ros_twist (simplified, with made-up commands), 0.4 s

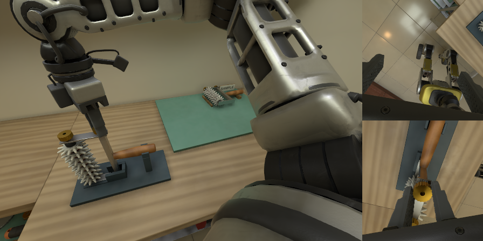R 418 -113 1058, 0 0 -100, -100 -1 0, 26. L 365 233 1301, 0 0 -100, 0 -100 0, 110. Base. Head -46 37. Camera 101 -62 1271, 56 -57 -60, -72 -70 0

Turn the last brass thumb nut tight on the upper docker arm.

right_twist: {linear: {x: 0.000, y: 0.000, z: 0.000}, angular: {x: 0.00, y: -0.01, z: -0.03}}
right_gripper: {position: 0.036}
left_twist: {linear: {x: 0.000, y: 0.000, z: 0.000}, angular: {x: 0.00, y: 0.00, z: 0.00}}
left_gripper: {position: 0.110}
cmd_vel: {linear: {x: 0.000, y: 0.000}, angular: {z: 0.000}}
head: {pan: 0.00, tilt: 0.00}
